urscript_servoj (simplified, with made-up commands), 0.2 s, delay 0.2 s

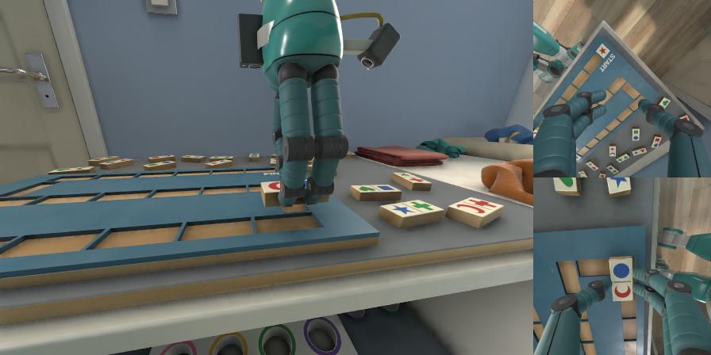R joints 135 44 -86 123 -77 79 92, 351 0 70, 1 -2 -100, -97 -25 0, 25, tips 0 -21 145, 12 20 146, -12 20 146. L joints 150 120 -87 124 -63 111 95, 338 395 218, -1 0 -100, 57 82 0, 44, tips 0 31 145, 12 -30 146, -12 -30 146. Torso joints 321. Base. Head 6 17. Camera 180 10 127, 95 10 -30, 10 -100 0
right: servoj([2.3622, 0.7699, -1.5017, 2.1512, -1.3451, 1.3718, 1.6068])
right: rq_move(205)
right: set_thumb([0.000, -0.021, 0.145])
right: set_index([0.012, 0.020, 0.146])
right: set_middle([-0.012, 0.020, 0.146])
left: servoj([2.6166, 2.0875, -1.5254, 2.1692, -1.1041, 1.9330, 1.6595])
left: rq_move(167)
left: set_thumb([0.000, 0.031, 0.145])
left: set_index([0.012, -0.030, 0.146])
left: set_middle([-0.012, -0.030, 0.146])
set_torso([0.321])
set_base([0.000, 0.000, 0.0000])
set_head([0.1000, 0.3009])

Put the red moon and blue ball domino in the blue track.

right: servoj([2.3546, 0.7517, -1.5036, 2.1566, -1.3528, 1.3645, 1.6154])
right: rq_move(234)
right: set_thumb([0.000, -0.009, 0.141])
right: set_index([0.012, 0.013, 0.144])
right: set_middle([-0.012, 0.013, 0.144])
left: servoj([2.6168, 2.0884, -1.5251, 2.1692, -1.1041, 1.9328, 1.6589])
left: rq_move(166)
set_head([0.0984, 0.3012])
